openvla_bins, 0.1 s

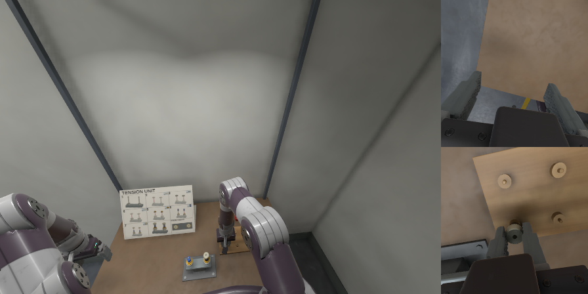R 28 539 823, 0 83 55, 99 -6 8, 25. L -516 463 603, 0 83 56, 97 -13 19, 94. Base. Camera 959, 0 -83 -56

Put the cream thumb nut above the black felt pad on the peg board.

128 131 130 128 128 128 45 128 128 128 128 128 128 255 128 128 128
